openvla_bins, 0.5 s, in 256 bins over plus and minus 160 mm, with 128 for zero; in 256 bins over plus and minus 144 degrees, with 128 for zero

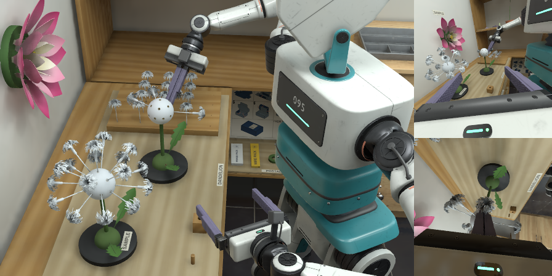R -116 -116 1715, -37 92 -11, 92 35 -18, 1. L 49 148 1239, -39 -41 83, 92 -23 32, 128. Base. Camera 1924, 1 -80 -60

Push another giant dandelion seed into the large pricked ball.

128 128 127 128 128 128 28 128 128 128 128 128 128 255 128 128 128
